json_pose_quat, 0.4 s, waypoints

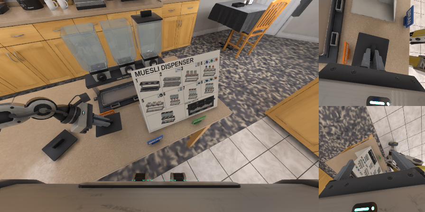R 460 -420 1201, 0 0 -100, -98 -21 0, 110. L 332 239 859, 19 -54 -82, -95 -33 0, 11. Base. Head 0 54. Camera 113 0 1291, 58 0 -81, 0 -100 0
{"right": {"position": [0.460, -0.420, 1.201], "rotation": [0.002, 0.779, -0.627, -0.001], "gripper": 0.110}, "left": {"position": [0.332, 0.239, 0.859], "rotation": [0.175, 0.777, -0.553, 0.244], "gripper": 0.011}, "base": [0.000, 0.000, 0.000], "head": [0.000, 0.950]}

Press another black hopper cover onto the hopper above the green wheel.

{"left": {"position": [0.366, 0.232, 0.999], "rotation": [0.172, 0.784, -0.543, 0.247], "gripper": 0.000}}
